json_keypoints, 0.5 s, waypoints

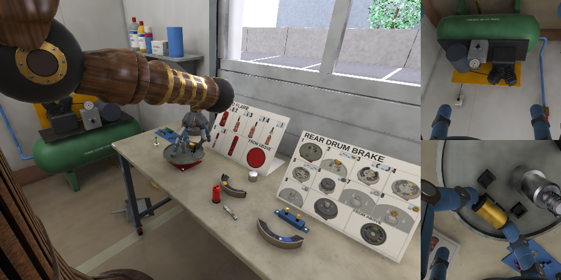R 678 155 85, -14 0 -99, -2 100 0, 53, tips 0 -36 178, 115 0 177, -1 37 179, -116 0 177. L 298 846 378, 17 47 -87, -73 -53 -43, 195, tips 0 110 179, 110 0 179, 0 -110 179, -110 0 179. Base. Camera 38 -654 653, 61 64 -47, 73 -69 0
{"right": {"points": [695.5, 154.9, 203.8, 678.8, 118.5, 85.0, 677.7, 191.5, 85.2], "thumb": [0.0, -35.8, 178.1], "index": [115.2, 0.0, 177.0], "middle": [-0.5, 36.9, 178.5], "ring": [-115.6, -0.2, 176.5]}, "left": {"points": [278.2, 789.6, 482.0, 219.2, 789.3, 331.9, 377.1, 903.1, 424.2], "thumb": [0.0, 109.7, 178.8], "index": [109.8, 0.0, 178.8], "middle": [0.0, -109.8, 178.8], "ring": [-109.8, 0.0, 178.8]}, "base": [0.0, 0.0, 0.000]}

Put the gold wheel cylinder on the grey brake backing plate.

{"right": {"points": [695.6, 154.8, 204.0, 679.3, 111.4, 85.1, 677.9, 198.3, 85.3], "thumb": [0.0, -43.1, 178.3], "index": [126.7, 0.0, 171.0], "middle": [-0.4, 43.9, 178.9], "ring": [-128.1, -0.2, 170.0]}, "left": {"points": [278.5, 789.7, 481.9, 219.4, 789.3, 331.9, 377.3, 903.1, 424.1], "thumb": [0.0, 109.8, 178.8], "index": [109.9, 0.0, 178.8], "middle": [0.0, -109.9, 178.8]}, "base": [0.0, -0.1, 0.000]}
